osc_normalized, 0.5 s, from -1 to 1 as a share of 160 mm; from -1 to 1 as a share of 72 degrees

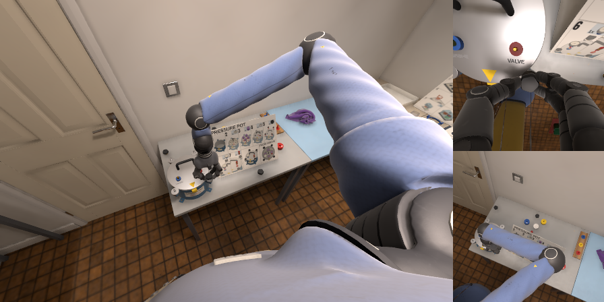R 578 -87 170, 0 0 -100, 11 -99 0, 23, tips 0 -24 176, 15 21 177, -15 22 177. Base. Head -19 50. Camera 130 -31 903, 60 -21 -77, -33 -95 0

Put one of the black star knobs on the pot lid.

[0.003, -0.005, 0.000, 0.002, 0.004, -0.713, 0.90, 0.000, -0.006, 0.001, 0.000, 0.008, 0.001, 0.000, 0.007, 0.001, 0.000, 0.000, 0.000, 0.000, 0.000]
